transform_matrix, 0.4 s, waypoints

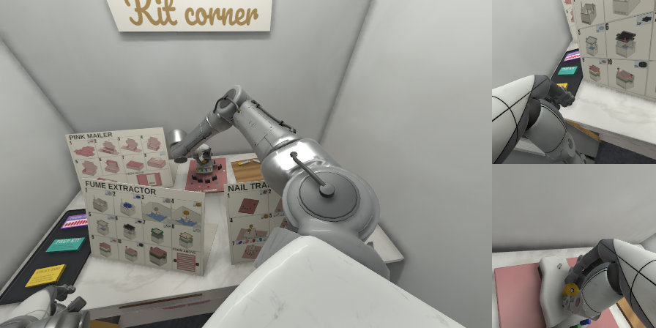R 715 -478 64, 1 0 -100, -5 -100 0, 18, tips 16 33 134, 26 66 136, 6 68 135, -12 47 60. L 469 134 133, 0 0 -100, -100 0 0, 104, tips 9 10 133, 25 -112 135, 6 -113 135, -11 -113 131. Base. Head -53 41. Camera 109 -69 659, 45 -60 -66, -80 -61 0
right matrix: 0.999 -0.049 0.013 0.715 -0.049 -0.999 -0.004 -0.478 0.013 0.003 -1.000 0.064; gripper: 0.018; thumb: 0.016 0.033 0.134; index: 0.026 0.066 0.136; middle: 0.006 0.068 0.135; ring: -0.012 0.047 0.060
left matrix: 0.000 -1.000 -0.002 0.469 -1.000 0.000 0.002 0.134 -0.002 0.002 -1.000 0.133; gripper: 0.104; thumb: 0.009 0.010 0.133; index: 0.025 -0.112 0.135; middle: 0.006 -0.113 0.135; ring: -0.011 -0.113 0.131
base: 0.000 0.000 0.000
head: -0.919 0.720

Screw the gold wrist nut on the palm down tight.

right matrix: 0.999 -0.041 0.007 0.713 -0.041 -0.999 -0.006 -0.478 0.007 0.006 -1.000 0.064; gripper: 0.020; thumb: 0.016 0.032 0.134; index: 0.026 0.067 0.136; middle: 0.006 0.069 0.135; ring: -0.011 0.046 0.060
left matrix: 0.000 -1.000 -0.003 0.469 -1.000 0.000 0.002 0.134 -0.002 0.003 -1.000 0.133
head: -0.917 0.721
